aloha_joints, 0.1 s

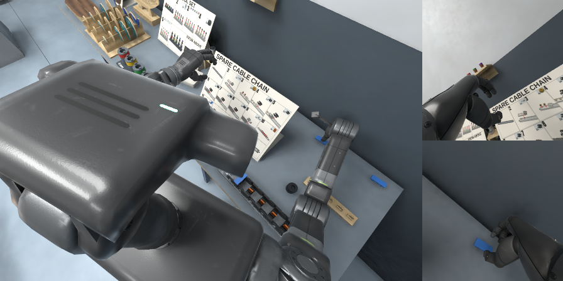R joints 36 13 -5 71 5 -70 15, 616 -306 51, 0 0 -100, 97 -24 0, 20, tips 15 22 124, 15 71 126, 6 44 74, -10 40 66, -21 39 60. L joints 26 57 -23 138 17 -53 50, 470 200 332, 68 -19 -71, -68 18 -71, 41, tips 15 -19 124, 24 -75 125, 6 -74 125, -10 -40 66, -22 -39 59. Torso joints 397. Base. Camera 14 -88 817, 39 26 -88, 49 -87 -3
[0.459, 1.001, -0.409, 2.405, 0.302, -0.931, 0.874, 0.42, 0.015, -0.019, 0.124, 0.024, -0.075, 0.125, 0.006, -0.074, 0.125, -0.010, -0.040, 0.066, -0.022, -0.039, 0.059, 0.624, 0.220, -0.083, 1.242, 0.080, -1.225, 0.255, 0.21, 0.015, 0.022, 0.124, 0.015, 0.071, 0.126, 0.006, 0.044, 0.074, -0.010, 0.040, 0.066, -0.021, 0.039, 0.060, 0.397, 0.000, 0.000, 0.000]

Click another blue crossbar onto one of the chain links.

[0.459, 1.001, -0.408, 2.406, 0.302, -0.931, 0.875, 0.43, 0.015, -0.018, 0.124, 0.024, -0.075, 0.125, 0.006, -0.075, 0.125, -0.010, -0.040, 0.065, -0.022, -0.039, 0.060, 0.606, 0.215, -0.084, 1.219, 0.068, -1.187, 0.266, 0.20, 0.016, 0.022, 0.124, 0.015, 0.070, 0.126, 0.006, 0.044, 0.074, -0.010, 0.040, 0.066, -0.021, 0.039, 0.059, 0.397, 0.000, 0.000, 0.000]
